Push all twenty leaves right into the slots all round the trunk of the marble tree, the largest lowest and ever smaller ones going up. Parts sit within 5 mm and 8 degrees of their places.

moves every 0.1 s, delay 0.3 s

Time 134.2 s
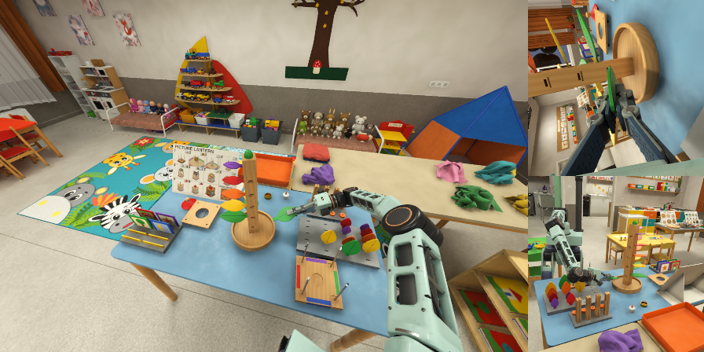C540 R533669381405530494529595513003e592600313

R500500502499501501500
R500501500
hold
R498500499
R490501496
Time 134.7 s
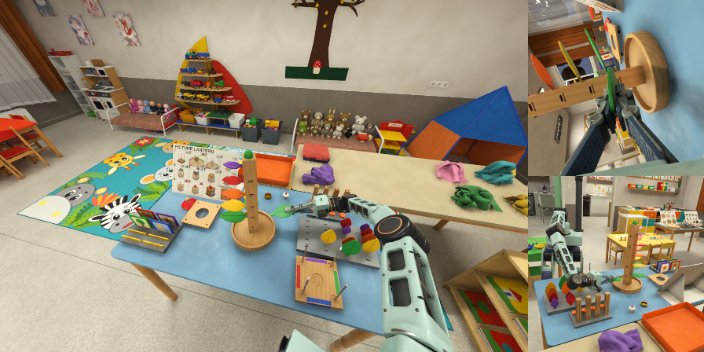C540 R532670384402522499521598504003e591605313

R481503493
R475505492
R474505492
R479504494
R485503497
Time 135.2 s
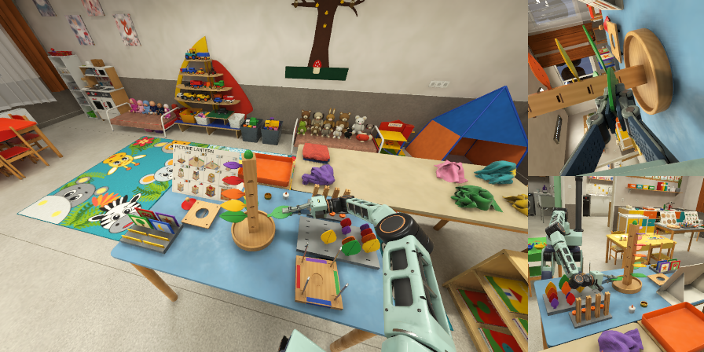C540 R528671383402522499522598504003e592603313

R489503498
R491502498
R491502499
R489503499
R493502499
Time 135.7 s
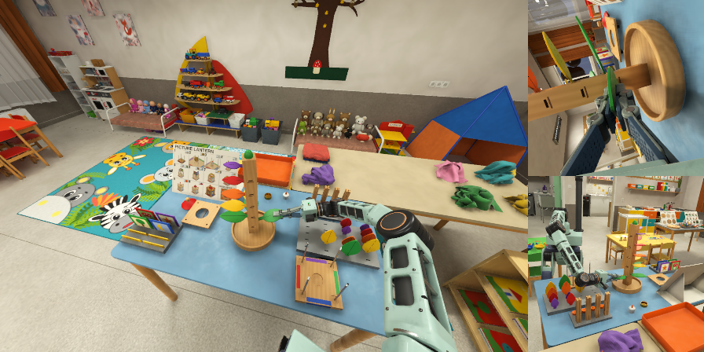C540 R517673380402522499522598504003e591601313

R496501499
R497501500
hold
hold
R500500500
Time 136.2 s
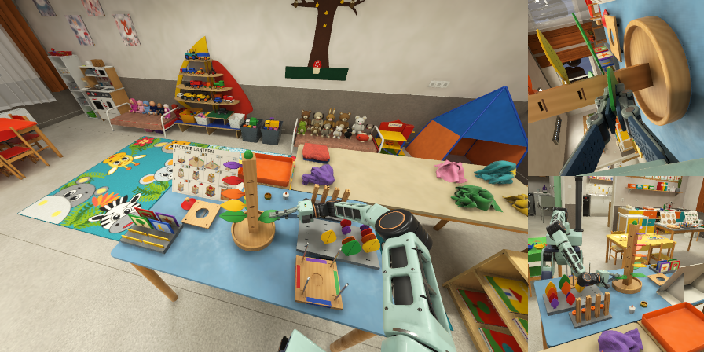C540 R514674379402522499521598504003e591601314

hold
hold
hold
R499500500500500500514
hold
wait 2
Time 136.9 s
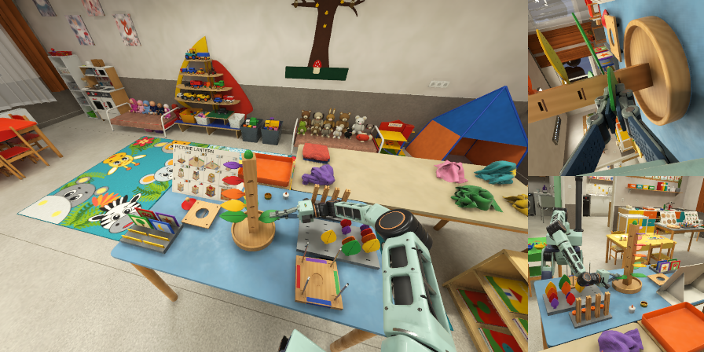C540 R514674379402522499522598504003e591601314

R501500500
R508499500
R518497500
R532493500
R542490500500499500500
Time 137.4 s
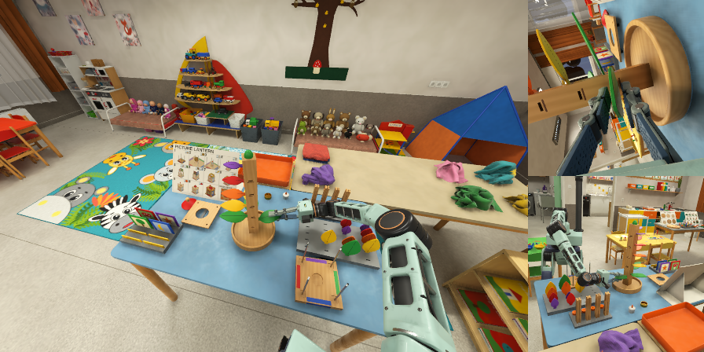C540 R514674379402522499522598504020e591601314

R539491499502498498500
R530494497504497496500
R522496494507494493500
R518497491509492490500
R516497491511491488500
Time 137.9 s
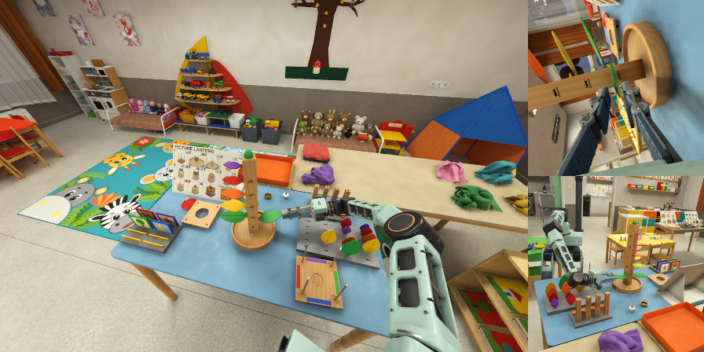C540 R532670379403524498524597507020e596599310

R515498490511490487494
R515498490511490487500
R515498491511490488500
R516497491510490488500
R516497491510489487500
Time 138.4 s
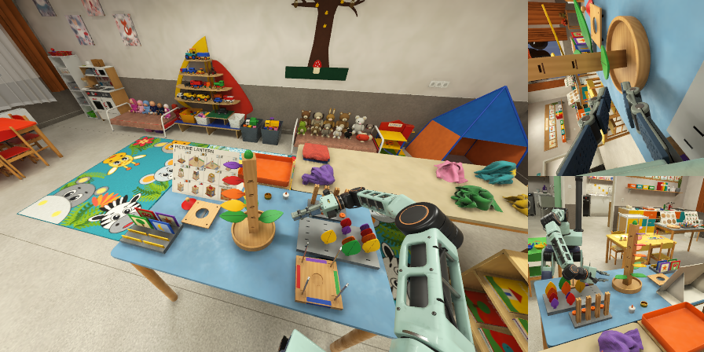C540 R542668374411544489540587529018e597585310

R515497491511489487500
R516496491511489488500
R517496491510489488500
R517496491510490488500
R517496491510489488500
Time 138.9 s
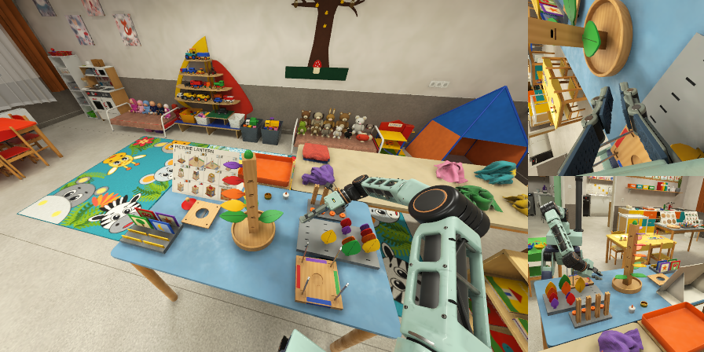C540 R551667369426566485549568555014e596570307

R518495491510489488500
R517495491510489488500
R517495491509489488500
R518494491509489488500
R518494491510488488500
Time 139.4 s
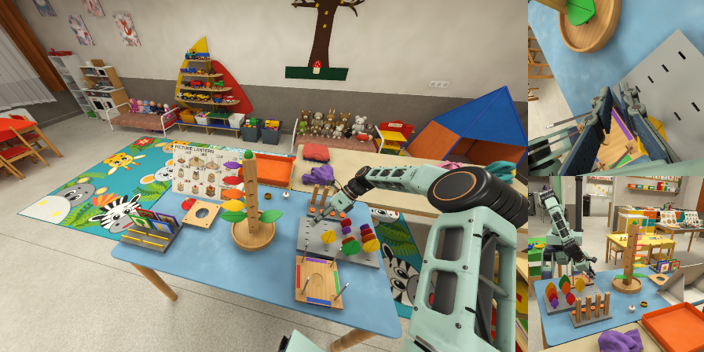C540 R561664364446583487548544576014e594554301

R518493490510488488500
R517493490509489488500
R518494491509489488500
R518495492509489488500
R516496493507491490500
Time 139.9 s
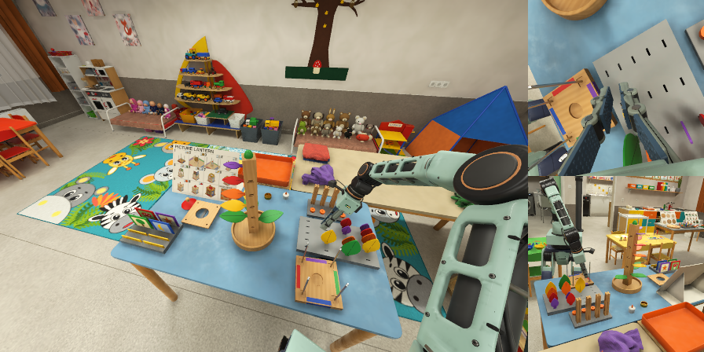C540 R569661360465594493538521590014e590542295

R512497496505493493500
R506499498502496496500
R502500499
R500500500500500500500
hold
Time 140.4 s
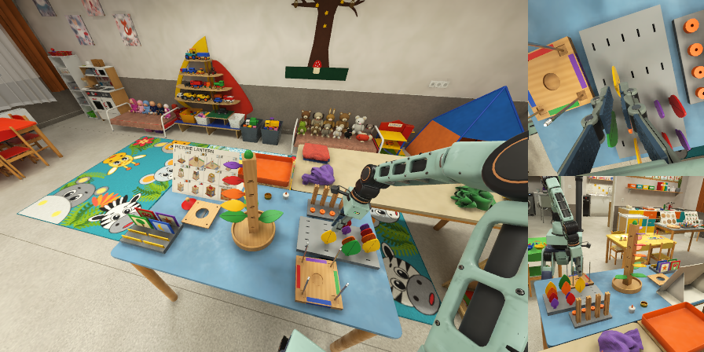C540 R579659356484599503522500598014e586531287

R499501500
R499509500
R500519500
R498530501
R496537501
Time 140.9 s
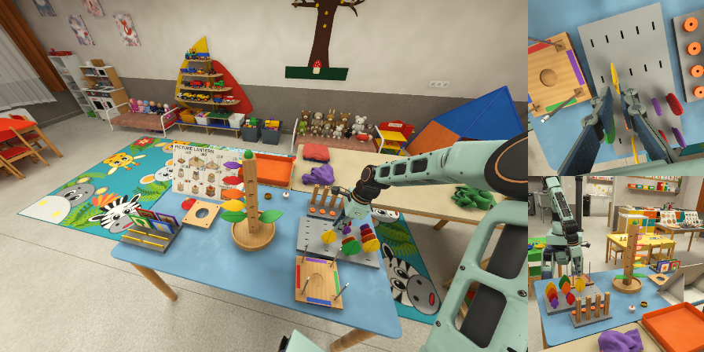C540 R579659356485599503522500598014e586531287

R495533502
R496524501
R499513500
hold
hold
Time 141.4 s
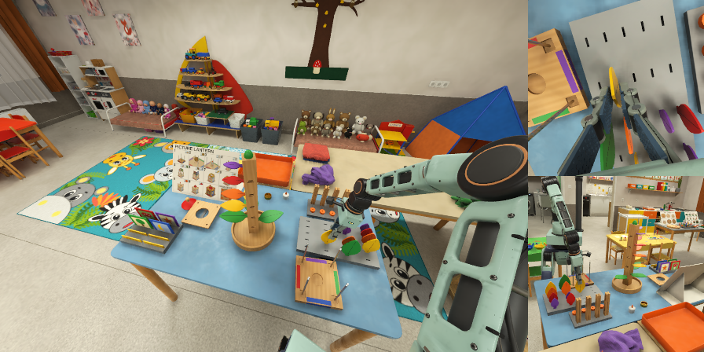C540 R577674356484599503521501598014e588540295

R499499500500500500486
hold
hold
hold
hold
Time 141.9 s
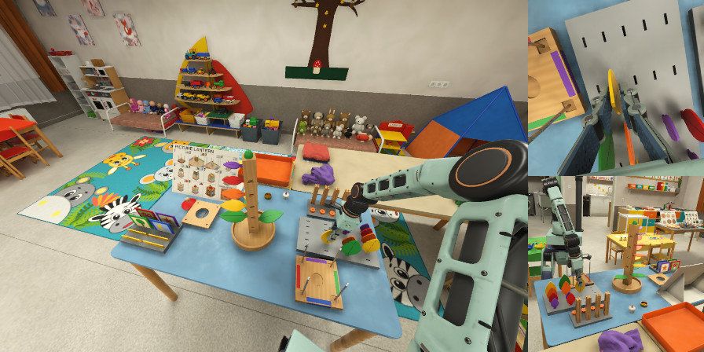C540 R577677356485599503522500598012e588542296

hold
hold
R500493500
R500484500
R497480501499502501500
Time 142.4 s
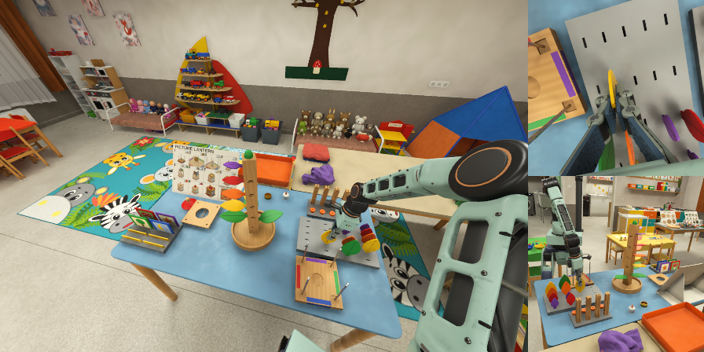C540 R577677356485599503522500598003e588542296

R494481503497504504500
R488485504494507507500
R483488506491510510500
R480491507490511511500
R479493508490511512500
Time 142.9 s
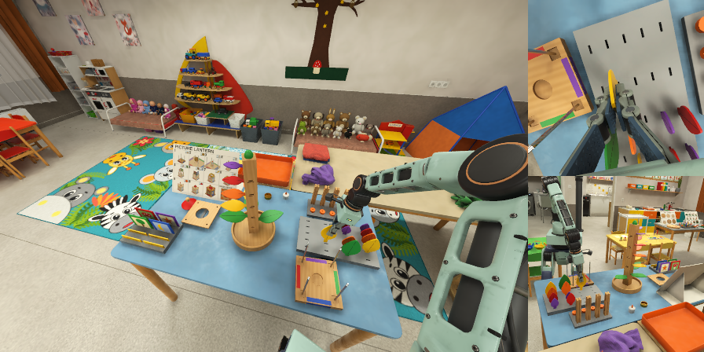C540 R574668357480598500527506596003e588539294

R479494507490511512500
R480494507490511512500
R481494508490511512500
R480493508490511512500
R480493508490511512500
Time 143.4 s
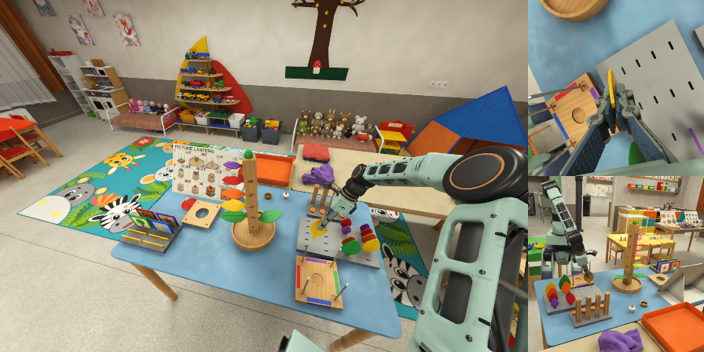C540 R563664361459590488543531585003e590548299

R480493508490511512500
R481494509490511513500
R482494509490511513500
R482493509490511512500
R481493509490511512500
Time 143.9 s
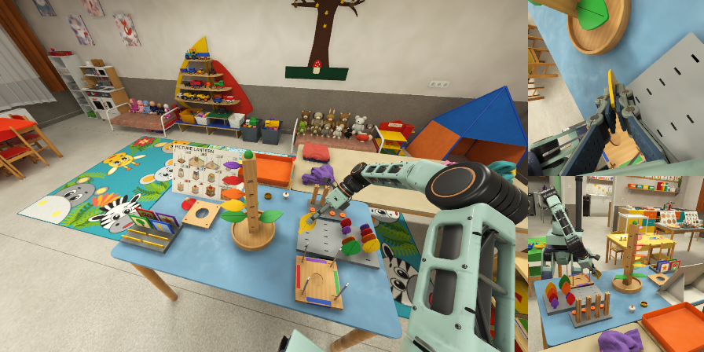C540 R553661365439577483549554568003e592556303

R481493510489511512500
R483494511489511512500
R483494511490511513500
R483494511490510513500
R483494513489510513500
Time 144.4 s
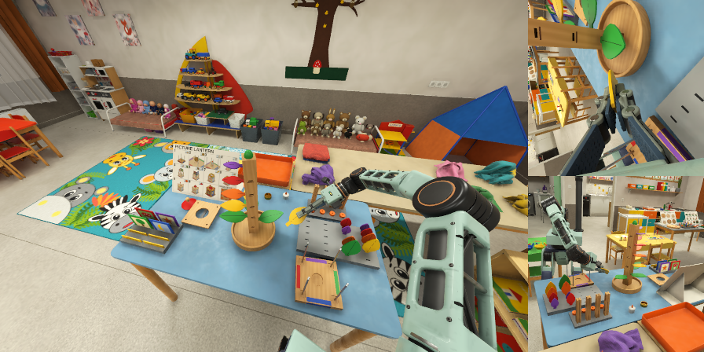C540 R543657370420558483546577544003e594568307

R483495514489510512500
R484496514489510512500
R485495514490510512500
R487496512492508510500
R491497509494506507500
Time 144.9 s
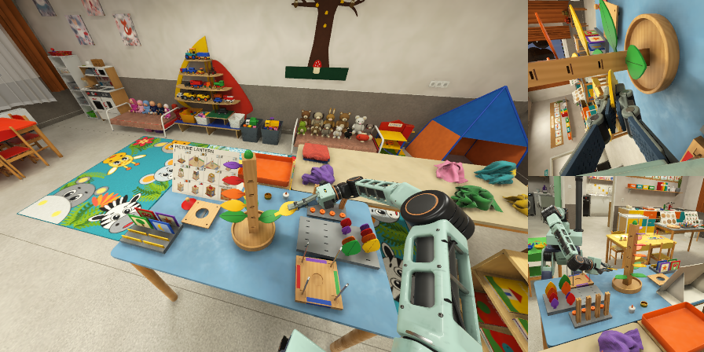C540 R533654377407536490533592519003e595580310

R495499505496504504500
hold
hold
hold
hold
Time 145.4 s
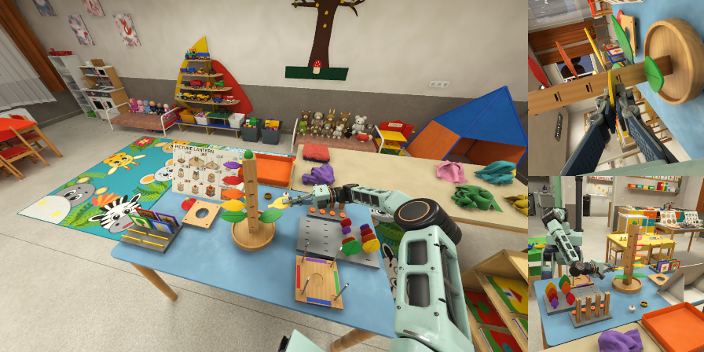C540 R528653382402522498522598504003e596588311

hold
hold
R500500499
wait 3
R492501499
R484503497
R479504497
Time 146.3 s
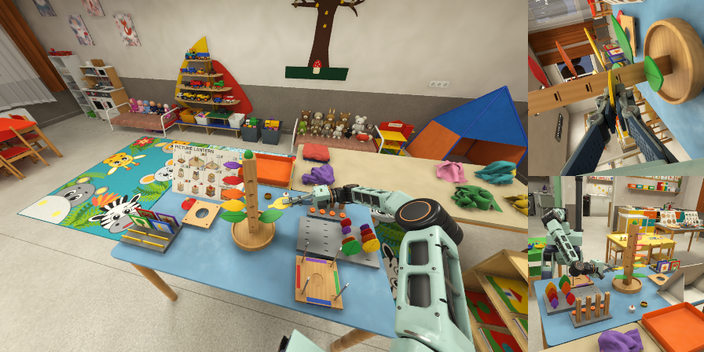C540 R528653382402522498522597504003e596587311

R479504497
R483503497
R488503498
R490502498
R491502498500500501500
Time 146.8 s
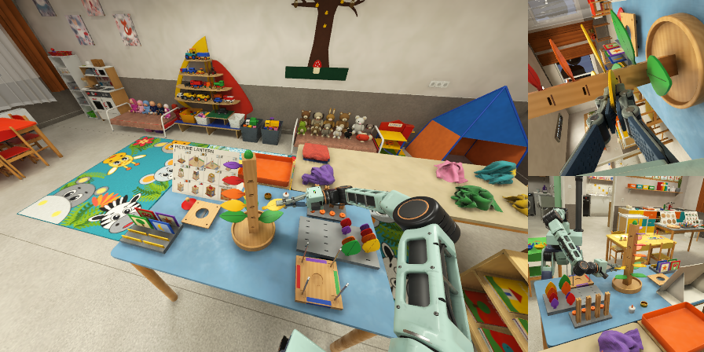C540 R519654380402522498522598504003e594586311

R492502498
R492502498
R493502499
R494501499
hold
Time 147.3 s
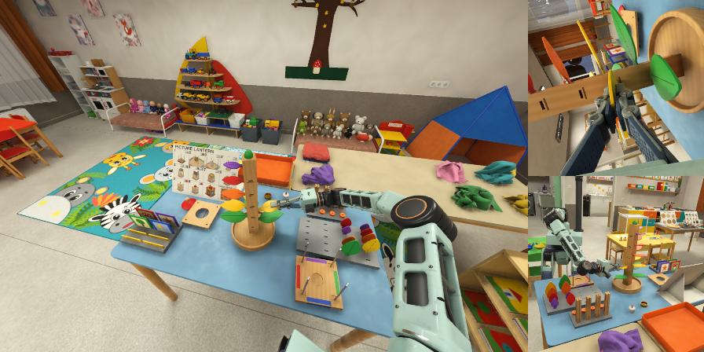C540 R514656379402521498521598504003e593586312

hold
R499500500500500500514
hold
hold
hold
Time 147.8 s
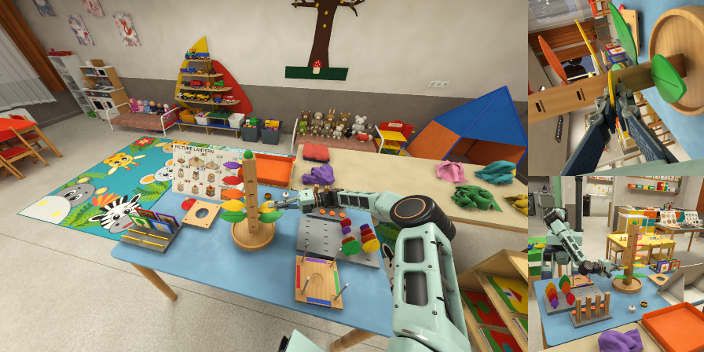C540 R512656379402521498521598504003e593586312

R502500500
R510498500
R521496500
R531493500
R536492499500499499500
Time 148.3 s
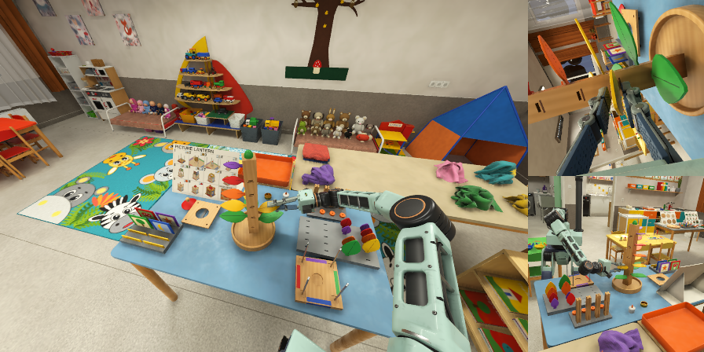C540 R512656379402521498521598504020e593586312

R534496496503497496500
R530500493507495492500
R527503489510492489500
R526504488511491488500
R525506489511491488500
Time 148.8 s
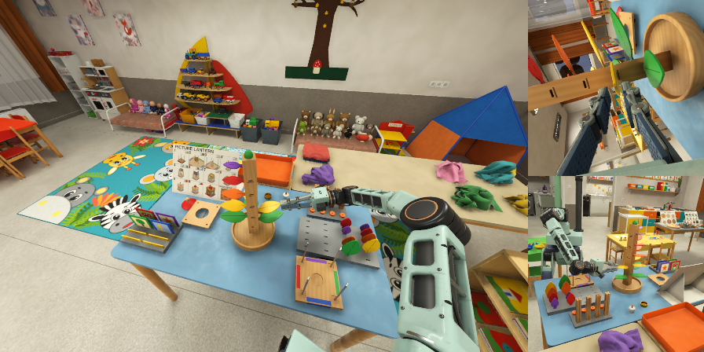C540 R529653378403525496525596508020e598583308

R524506489511491488494
R524505489511490488500
R525505489511490488500
R526505489510490488500
R525505489510490488500
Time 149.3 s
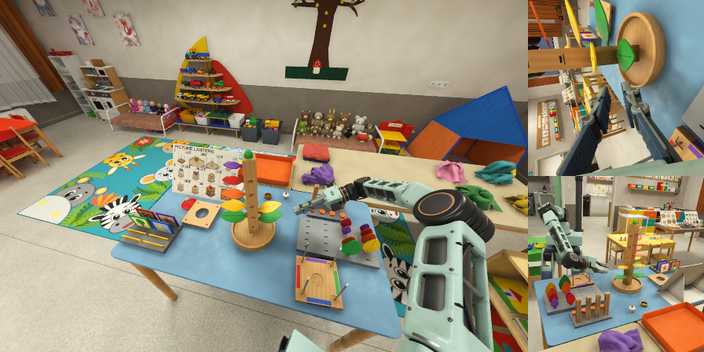C540 R542655372411545490540586530020e599575306

R525504489510490487500
R526504489510490487500
R527504490510489488500
R527504490510489488500
R527503490510490488500
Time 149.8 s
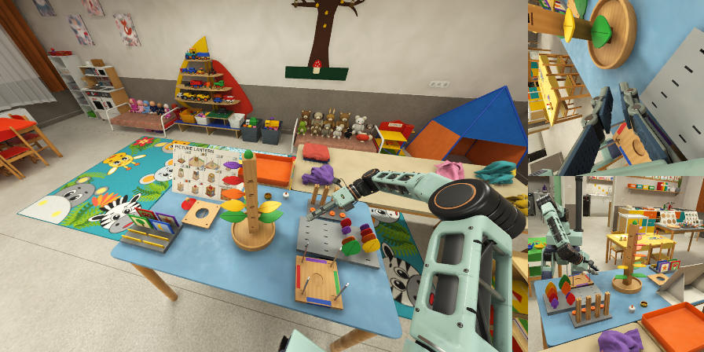C540 R558658366428568486550565557014e599562302

R527502489510489488500
R527502490509489488500
R529502490509489488500
R529502490509489488500
R529501490509489488500
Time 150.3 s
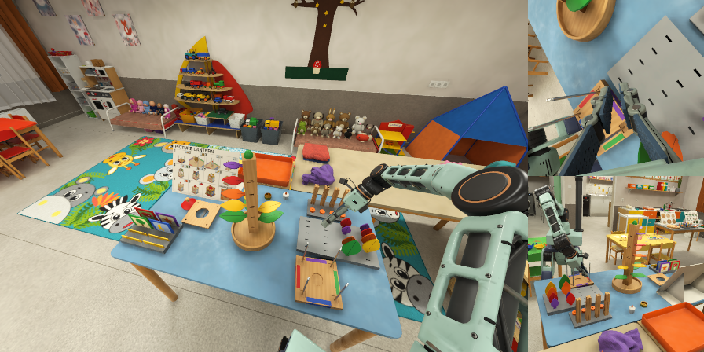C540 R573660360447584488548541578014e598551296

R528501490509489488500
R529501489509489488500
R529501489508489488500
R528501490508489489500
R521501493506491491500
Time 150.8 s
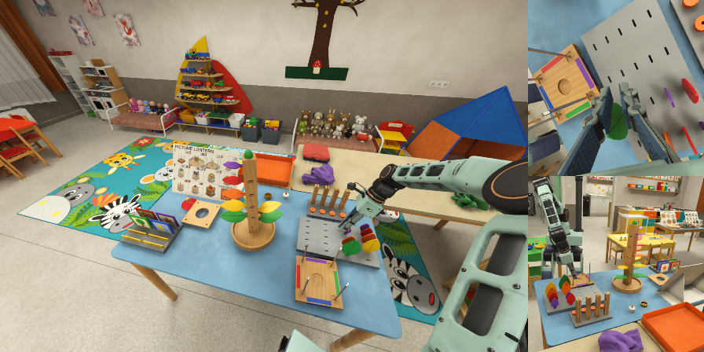C540 R589661355469595495536517592014e597541288

R515500494504494493500
R508500497
R502500499501499499500
hold
hold
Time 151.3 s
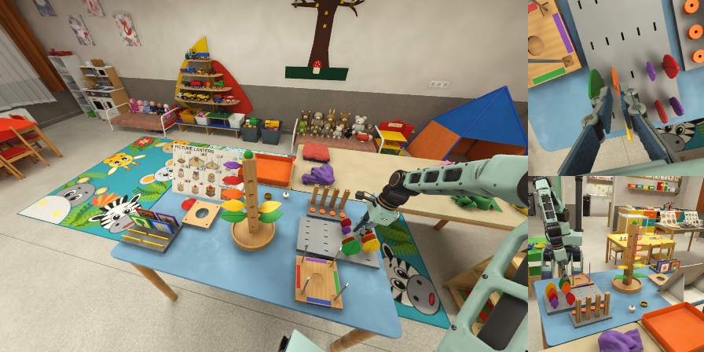C540 R600661351485599503522501598014e596535283

R498510501
R497521501
R496532501
R495535501
R495530501
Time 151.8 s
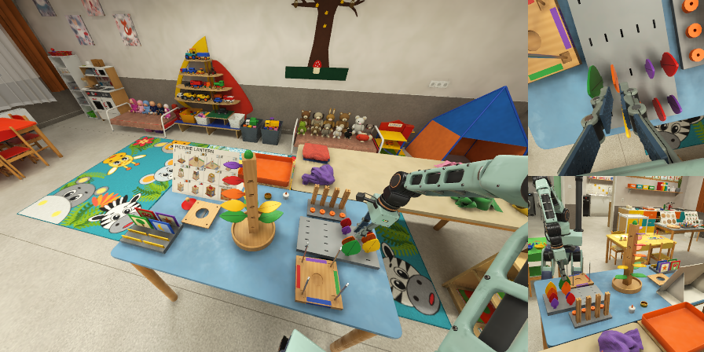C540 R600663351485599503522500598014e597536283

R496521501
R498511501
hold
hold
R500500499500501500486
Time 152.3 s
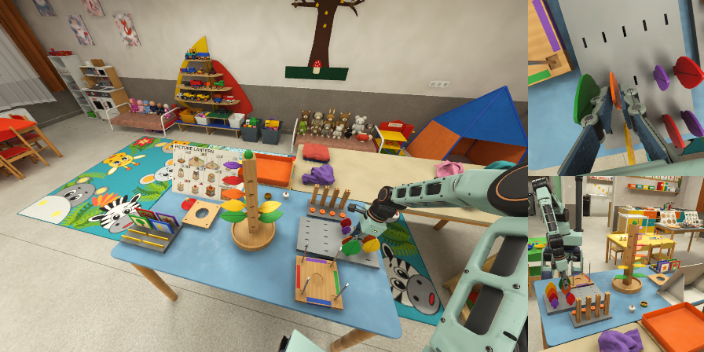C540 R598679351485599503521500598014e599545290

hold
hold
hold
hold
hold
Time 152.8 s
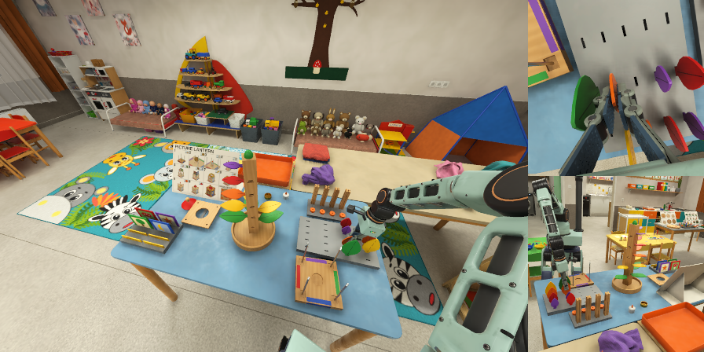C540 R598679351485599503522500597004e599545290

R500498500
R500490500
R500482500
R495479502498501502500
R488480503496504505500e493494500
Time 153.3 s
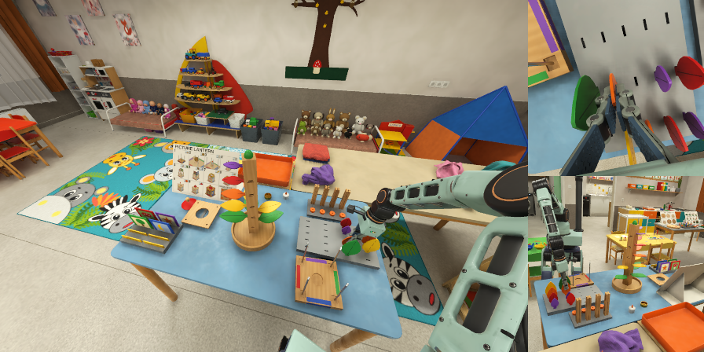C540 R598679351485599503522500597003e599544289

R480481506493508508500e494499505
R474482508491510510500
R471485509490511512500
R470487508490512512500
R470486508490512512500
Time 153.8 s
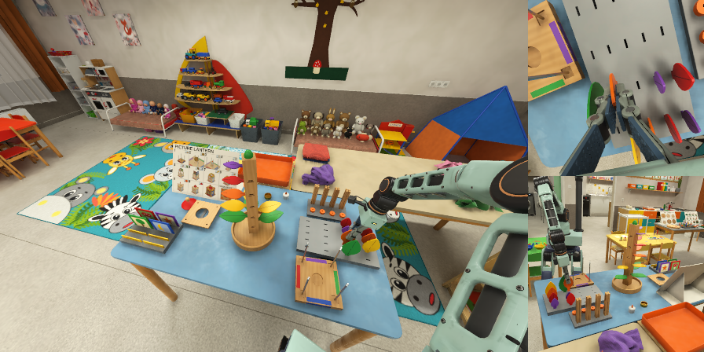C540 R593668353479598499529507596003e596541289

R470486508491511512500
R471487509491511513500
R471487509490511513500
R471487510490511512500
R471487510490511512500
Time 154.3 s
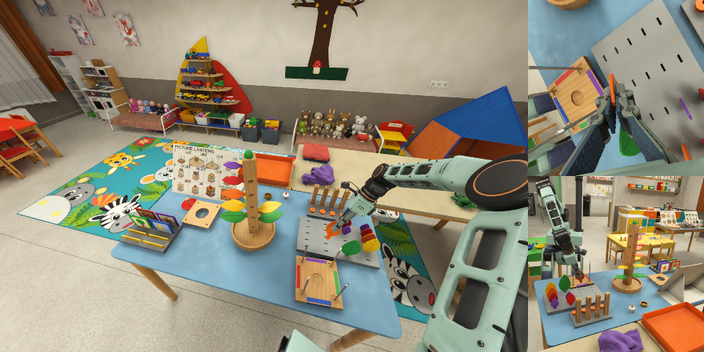C540 R575660358455589488545534582003e596548295

R472486510490511512500
R473486511490511513500
R473487511490511513500
R473486511489511513500
R474486512489510512500
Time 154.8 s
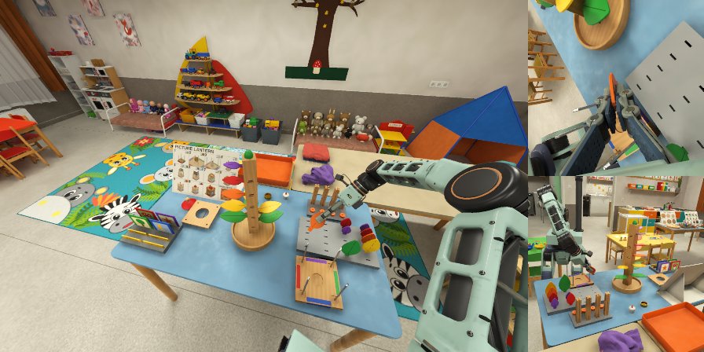C540 R561653362436575484550557565003e596554299

R474487513490510512500
R474486513490511513500
R474486514489511513500
R475487515489510512500
R475487516489510513500
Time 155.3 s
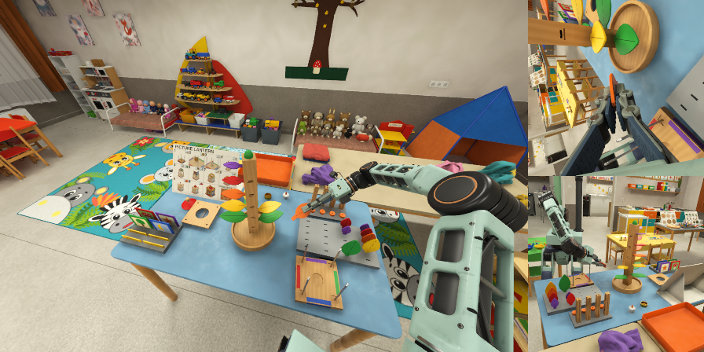C540 R544645369416553486544581538003e597564304

R476487517490510513500
R477488517490509512500
R481491514491507509500
R487494510494506506500
R494496505
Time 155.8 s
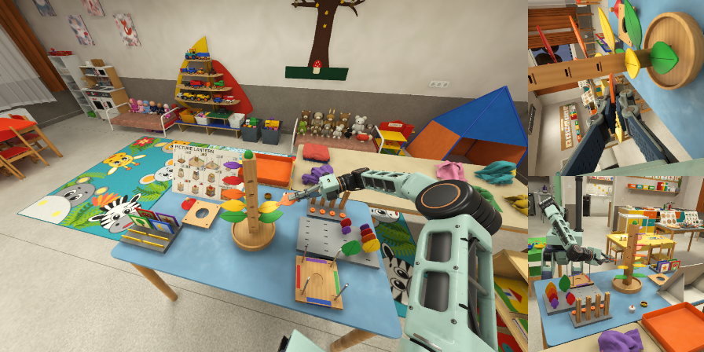C540 R531638378405530494529595513003e596572308

R499499501499501501500
R500500500500500501500
R500501500
hold
R499500500
